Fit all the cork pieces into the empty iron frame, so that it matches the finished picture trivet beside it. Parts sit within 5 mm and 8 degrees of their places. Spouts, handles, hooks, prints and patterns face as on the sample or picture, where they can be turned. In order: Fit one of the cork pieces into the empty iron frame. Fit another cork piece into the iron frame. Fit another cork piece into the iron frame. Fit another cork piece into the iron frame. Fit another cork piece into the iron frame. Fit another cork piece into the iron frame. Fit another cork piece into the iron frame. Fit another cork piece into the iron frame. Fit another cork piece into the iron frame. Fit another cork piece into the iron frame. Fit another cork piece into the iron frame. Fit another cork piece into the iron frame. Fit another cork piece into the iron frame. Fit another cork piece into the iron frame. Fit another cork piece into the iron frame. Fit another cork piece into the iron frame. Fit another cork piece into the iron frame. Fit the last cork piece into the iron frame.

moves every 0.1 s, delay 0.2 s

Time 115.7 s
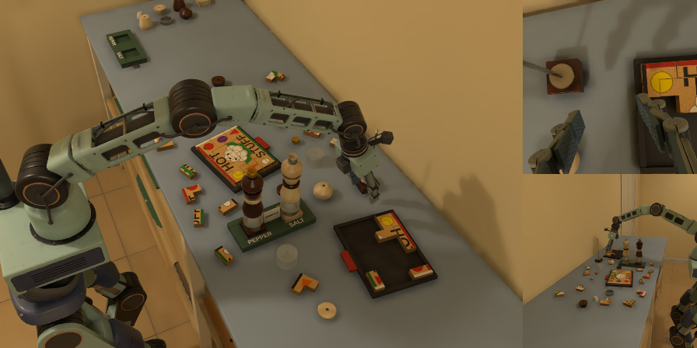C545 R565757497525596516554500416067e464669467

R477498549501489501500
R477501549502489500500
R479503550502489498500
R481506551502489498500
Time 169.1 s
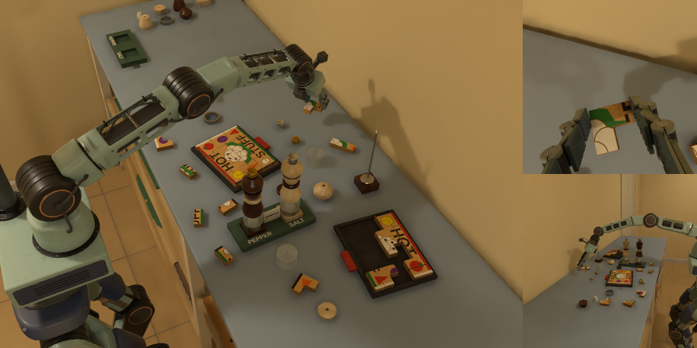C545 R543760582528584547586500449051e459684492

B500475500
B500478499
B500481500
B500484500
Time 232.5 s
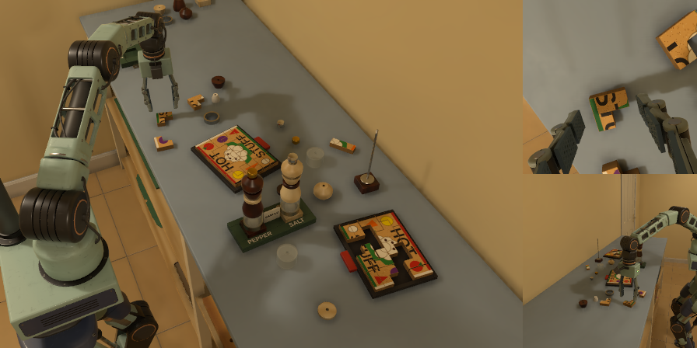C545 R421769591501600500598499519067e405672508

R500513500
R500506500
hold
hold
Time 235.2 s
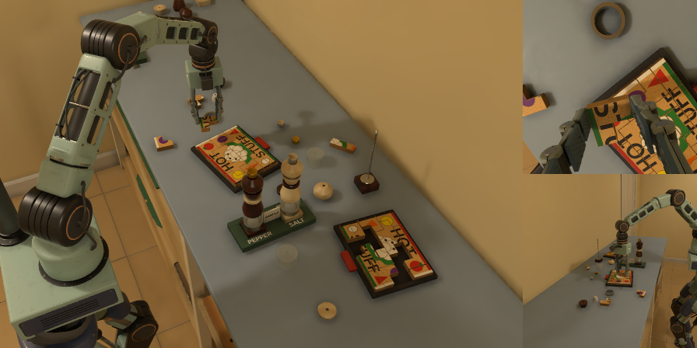C545 R465754558499600500597501523051e426648487

R549499473
R550499473500499500500
R550499473
R549500473500499499500e521508492
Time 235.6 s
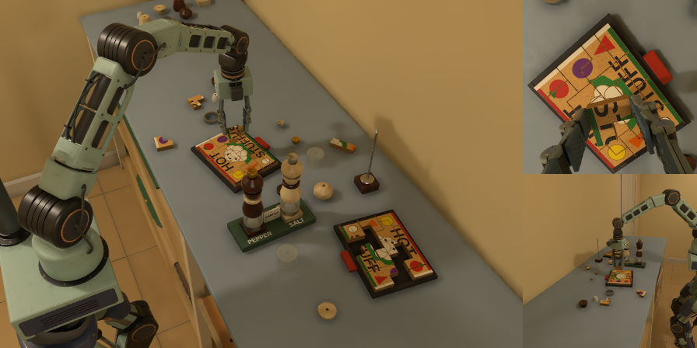C545 R486753545500600500597501524051e436649482

R548500472e521510492
R548500472500499499500e523511490
R547501470e525512488
R546501468500499499500e524512487
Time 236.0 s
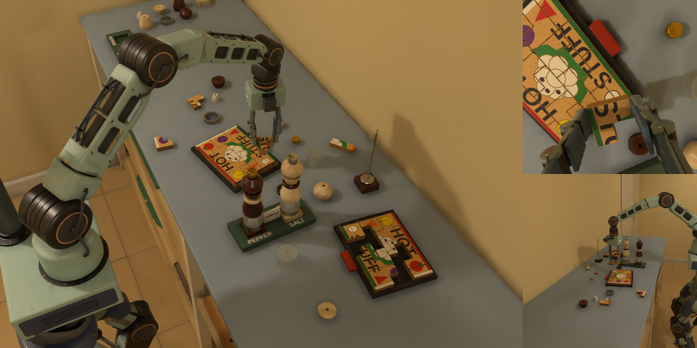C545 R510753531500600499597500526051e446654478

R544501465e523512486
R541501463500499500500e522511484
R538502460500499500500e521510483
R535502457500499499500e518506482
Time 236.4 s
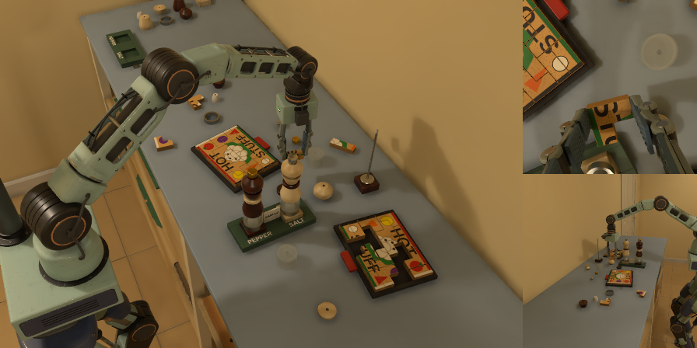C545 R529754516500600499596500528051e457659472

R532503455
R530503453500499499500
R528505451
R525507451499499500500
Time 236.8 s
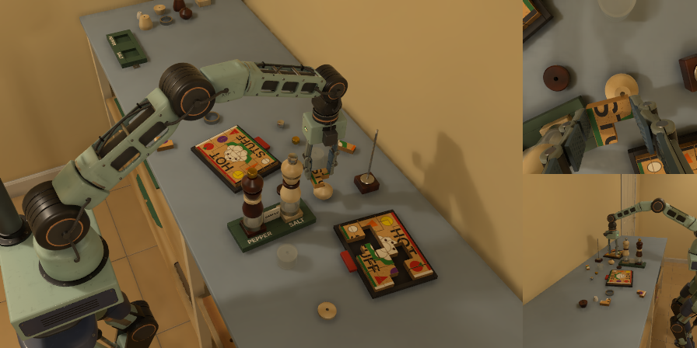C545 R542754499500600500596500529051e465662463

R524509451
R523512451500499499500
R522515454
R519515462500499500500
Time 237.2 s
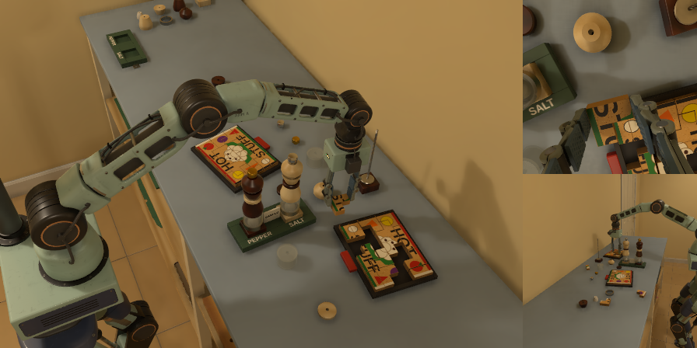C545 R553758478500600499595500530051e471666453

R515515472500499500500
R511512482500499499500
R508509488
R504504494
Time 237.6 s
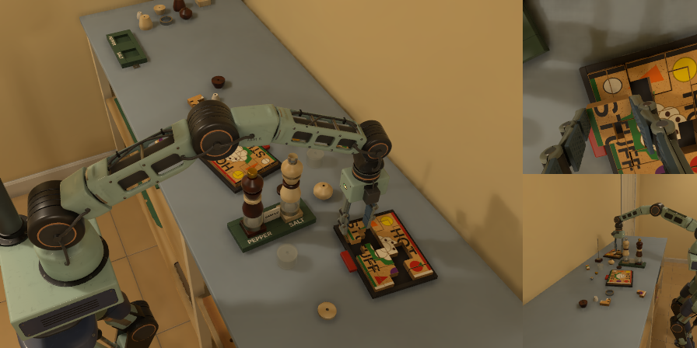C545 R560765462500600500595500532051e476672446

hold
hold
hold
R501504501500499501500
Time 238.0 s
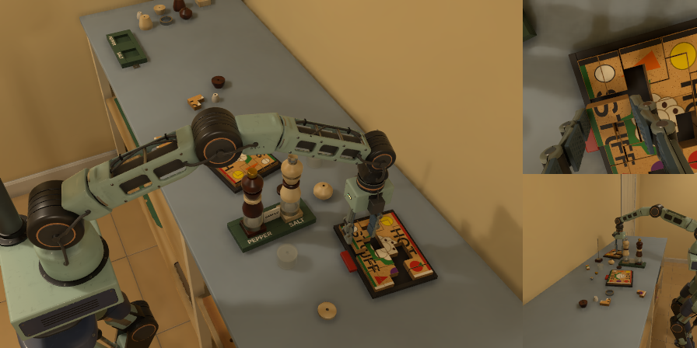C545 R561766460501600500595499532051e477672445

R501507502
R501506501500500501500
hold
hold
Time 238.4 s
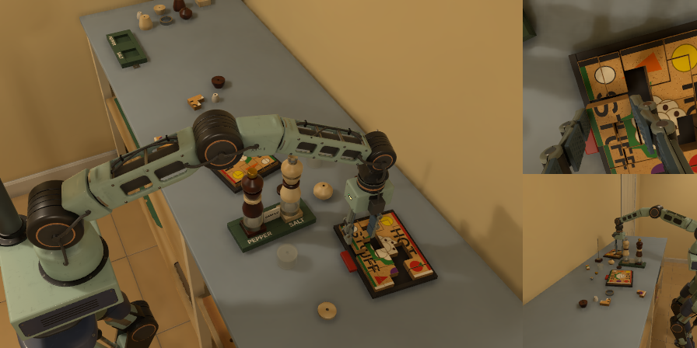C545 R562768461500600499594500533051e478675446

hold
R500501500
R500503500
R500505500
R500506500501500500500
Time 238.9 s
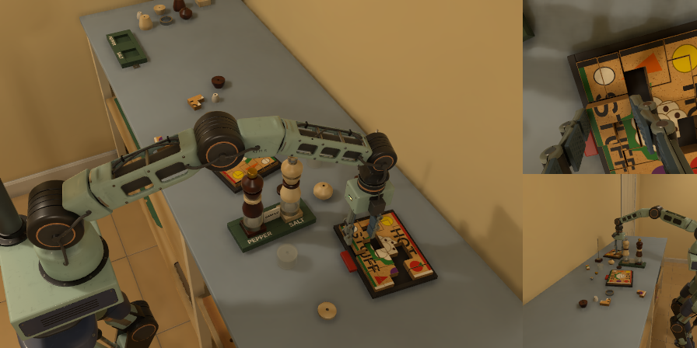C545 R562768461500600500595500532051e478676446

R500506500
R501505500
R500505500
R500505500
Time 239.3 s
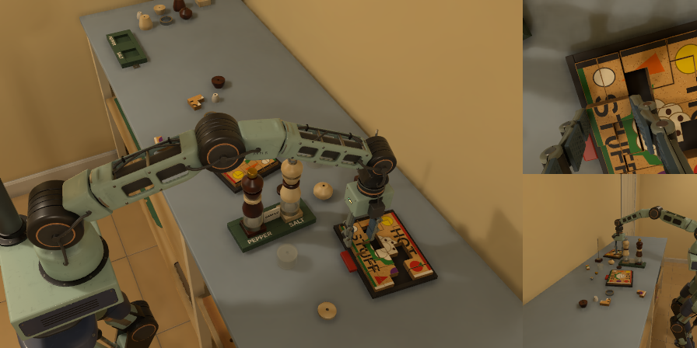C545 R562771461500600500595500533051e479677445

R500504500
hold
hold
R500500500500500500510
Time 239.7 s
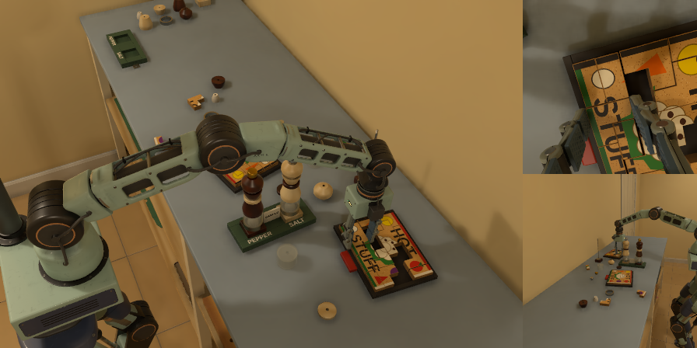C545 R562773461500600500595500532051e479677445

R500500500500500500505
hold
hold
hold
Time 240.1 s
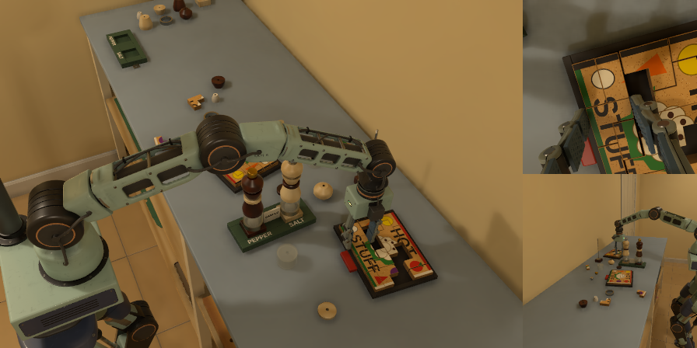C545 R562773461500600500595500532056e479677445

R500493500
R499486502
R493481515497500499500
R487481531495500498511
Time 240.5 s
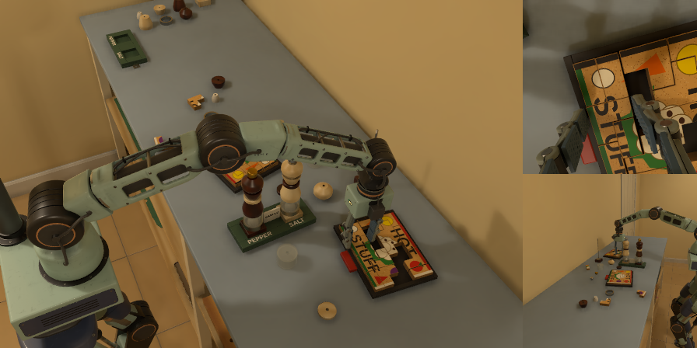C545 R562770461500600500595500532056e478676445

R483483544493501497500
R481485548493501497500e481490538
R478489550494501498500
R475492549495501499500
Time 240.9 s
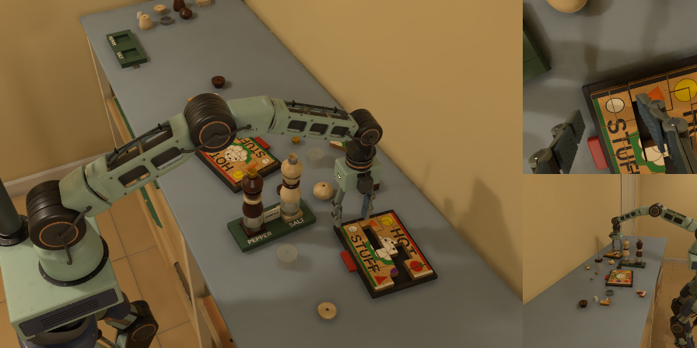C545 R555762478504600492595499532067e471669458

R473495547496500500500
R470496546497500500500
R465498544498500500500
R462499540498500500500
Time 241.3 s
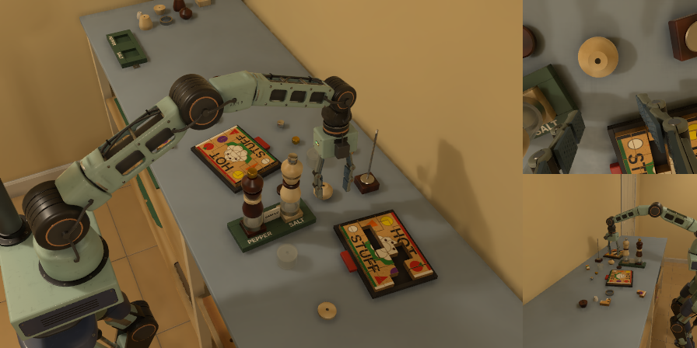C545 R542759501505599485595500531067e464668471

R458500536498500500500
R456500533497500500500
R453500530497500499500
R452500526497500499500
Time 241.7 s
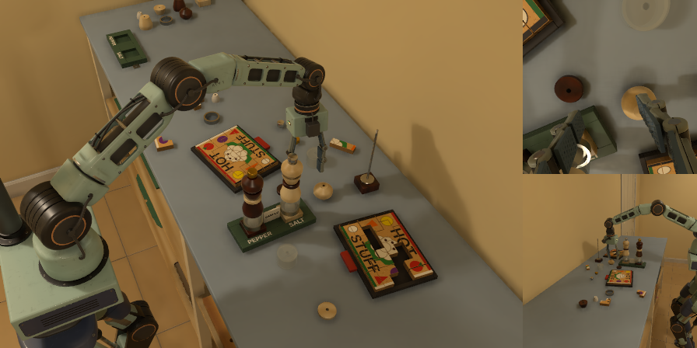C545 R526759515505598482595500531067e453663480

R450500524497500500500e469488517
R449500524496500500500
R449501522496500499500
R449501521496500499500
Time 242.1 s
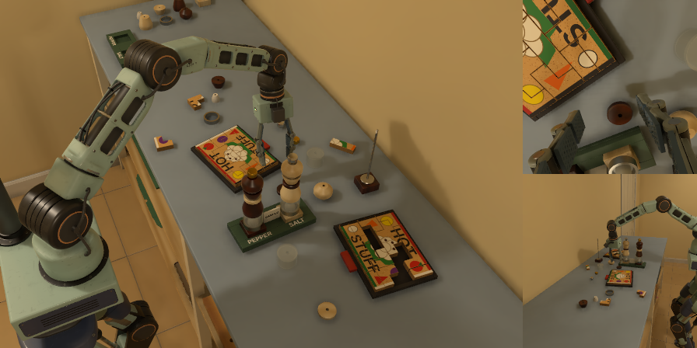C545 R504759526507597477595500531067e440657487

R448501520496500499500
R448501520496500499500
R448502520496500500500
R448502520496500500500
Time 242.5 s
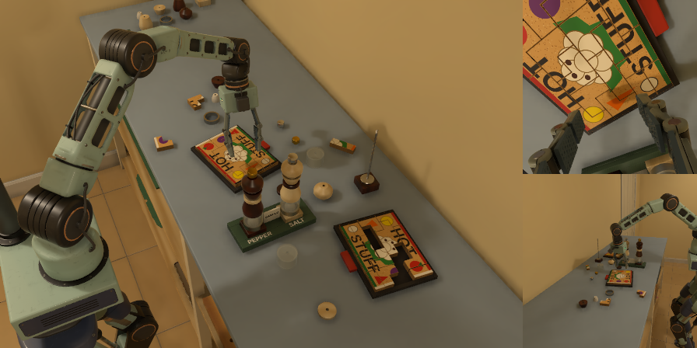C545 R482760535510595471595500531067e427655492

R448502520496500499500
R448501520496500499500
R448502520496500499500
R449502519496500499500
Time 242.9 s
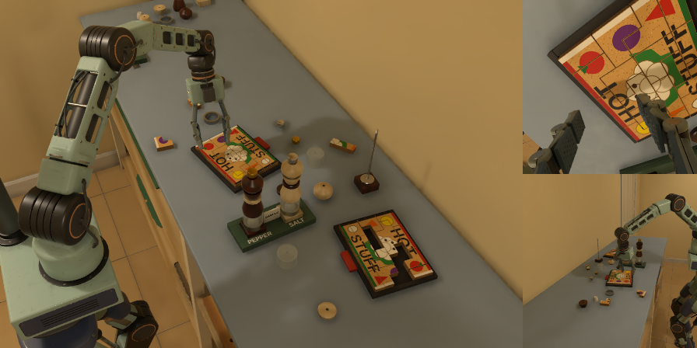C545 R459760544511593466595500531067e415656497

R448502519496500499500
R449502519496500499500
R458502516496500499500
R467501513497500499500
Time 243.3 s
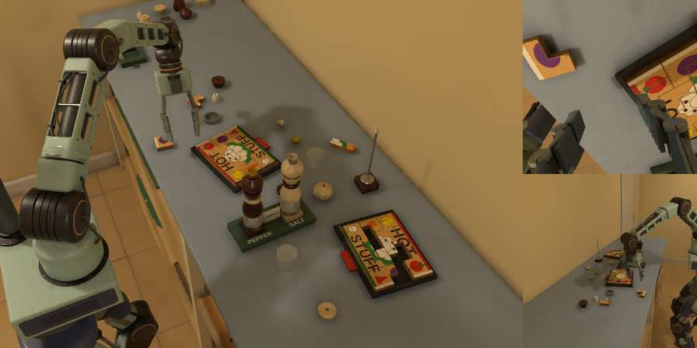C545 R437761553513591460595500531067e405662503

R476501509
R484501505499500500500
R493500502
R498501501
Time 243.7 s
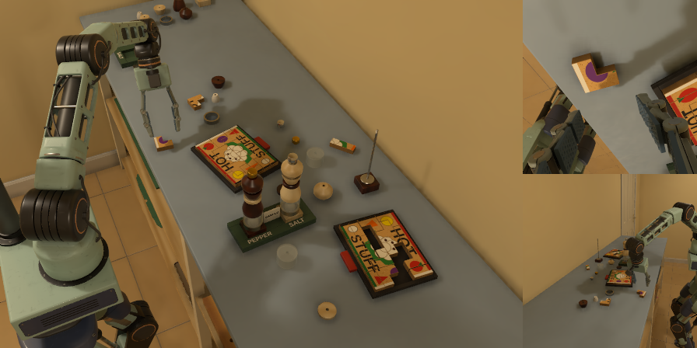C545 R426762557515589457595499531067e400667506

hold
hold
R500507501
R500515501e497509504
R501522501
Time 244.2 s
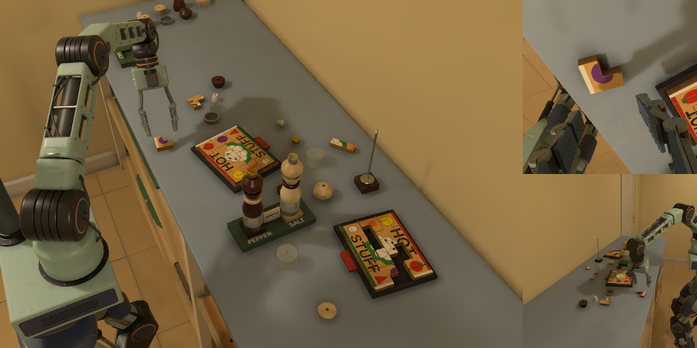C545 R425763557514589457595500531067e400668507

R500523500
R500519500
R500514500
R500507500
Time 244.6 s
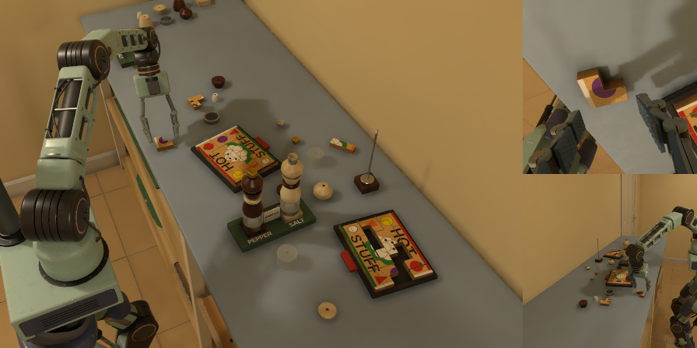C545 R425771558514589457595500531067e399673509

hold
hold
R500500500500500500479
hold
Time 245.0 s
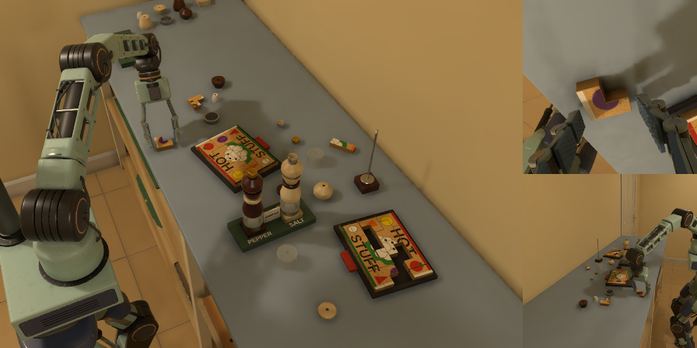C545 R425774557514589457595500531067e399674509

hold
hold
hold
hold
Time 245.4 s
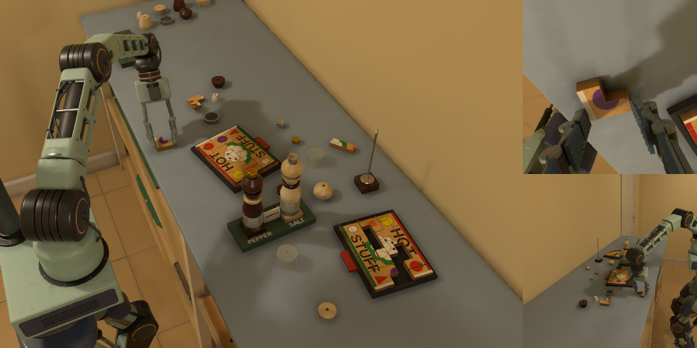C545 R425774557514589457595500531051e399674509

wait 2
R501493500
R501487500501502500500
R503486498503508499500
R506489496504513498500
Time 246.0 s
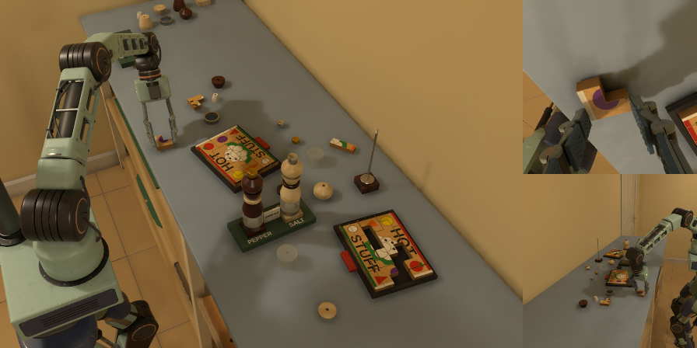C545 R425771557514589458595499530051e400672508

R509489495505516498500
R511488494506518498500
R512488494506518497500
R513489493505518496500
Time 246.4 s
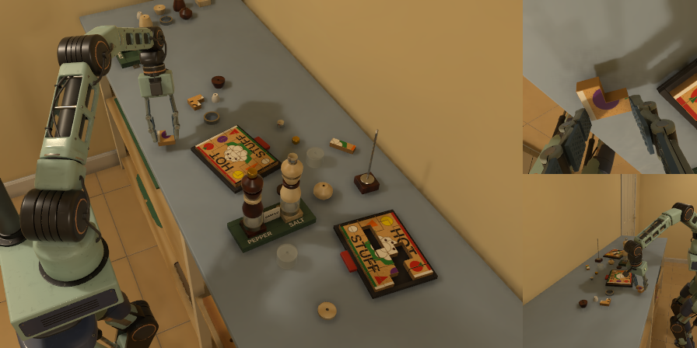C545 R429766555508592462600495508051e402665505

R513490493504518496500
R514491493504518496500
R516491492504518496500
R517490491504518497500
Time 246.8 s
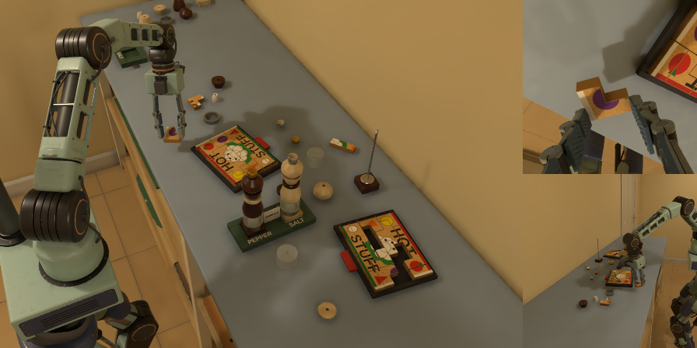C545 R435762552504594467597489480051e404658500

R521489489504518497500
R525488488504518497500
R527488486504518497500e506487489
R530488485504518497500e506488490
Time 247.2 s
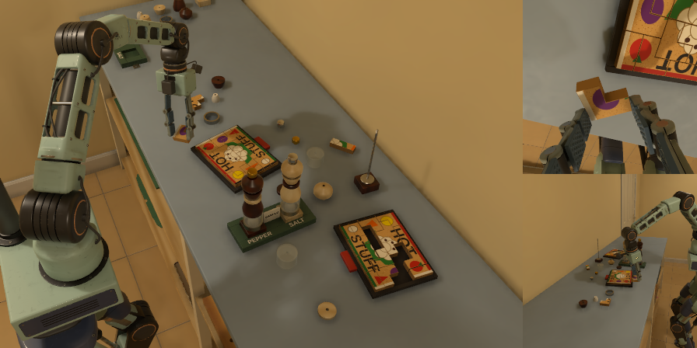C545 R443757548500596473588487453051e407652496

R532488485503518497500
R534488485503518497500
R535489484503518497500
R535490484503518497500
